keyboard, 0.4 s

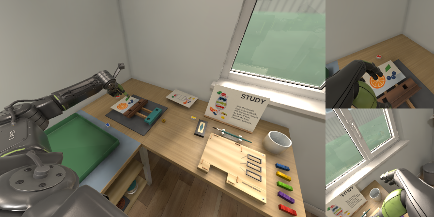R 441 165 96, -12 54 83, 99 5 11, 96, tips 15 -12 123, 21 106 124, 4 106 125, -13 107 122, -28 104 102. L -235 443 639, 42 86 30, 72 -12 -68, 61, tips 15 -9 124, 24 -84 125, 6 -85 125, -10 -40 66, -22 -39 60. Base. Head 29 41. Camera 627, 0 66 75, 100 0 0

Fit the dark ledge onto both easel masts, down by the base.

L> d11 f73 s17 k1 q9 j7
